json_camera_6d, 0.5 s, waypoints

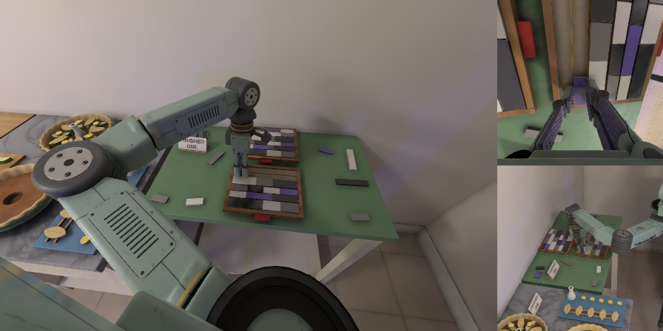R -22 12 634, -2 79 61, -11 61 -79, 21. Base. Head 22 48. Camera 1314, 0 -67 -74
{"arm": {"position": [-0.022, 0.012, 0.634], "rotation": [0.994, 0.085, -0.072, -0.109, 0.606, -0.788], "gripper": 0.021}, "base": [0.000, 0.000, 0.000], "head": [0.377, 0.838]}

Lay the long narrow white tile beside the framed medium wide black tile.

{"arm": {"position": [-0.022, 0.012, 0.634], "rotation": [0.994, 0.083, -0.076, -0.111, 0.609, -0.785], "gripper": 0.036}, "base": [0.000, 0.000, 0.000], "head": [0.376, 0.838]}
